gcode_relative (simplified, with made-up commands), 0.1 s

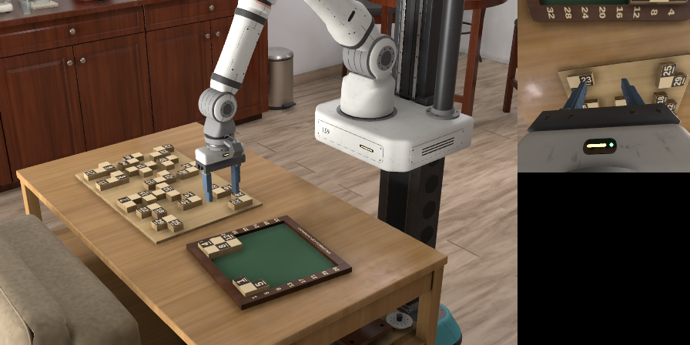R 553 9 62, 0 1 -100, 100 -6 0, 64. Base. Camera 1389 1277 835, -54 -72 -43, -80 60 -2

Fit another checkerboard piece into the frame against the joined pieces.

G91 G1 X-11.6 Y-16.6 Z-2.6 A-0.2 B-0.1 C0.5 S64.3
